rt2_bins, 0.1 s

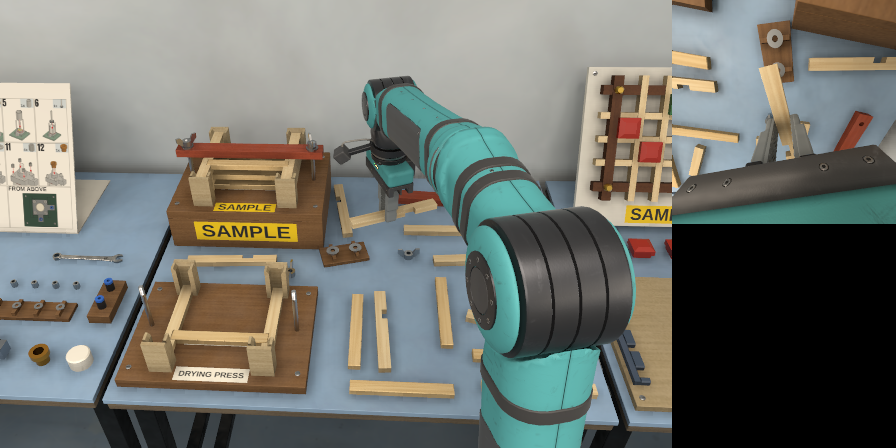R 710 61 94, 0 -1 -100, 97 25 0, 19. Camera -200 213 802, 78 -5 -63, -8 -100 -2

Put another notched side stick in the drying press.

0 118 148 132 128 128 146 230
